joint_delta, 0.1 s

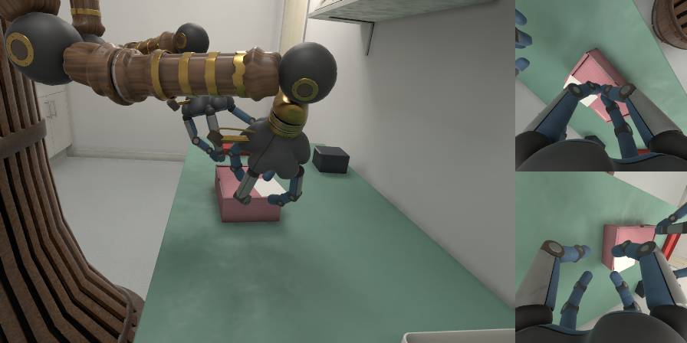R joints 15 13 4 84 29 -111 -65, 581 -266 1007, -10 52 -85, 61 70 36, 60, tips 0 -40 179, 40 0 178, 0 40 178, -40 0 179. L joints -43 -2 5 106 -2 -84 42, 504 -82 1013, 28 -19 -94, -96 -9 -27, 122, tips 0 10 179, 12 -1 180, 0 -132 167, -12 0 180. Torso joints 690. Base. Camera 483 -849 1266, 15 92 -36, 99 -12 9

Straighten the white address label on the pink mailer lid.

R507548516393559505465499t500500500i500500500m500500500r500500500 L498544496452496417488505t500498499i496501498m500492493r504501498
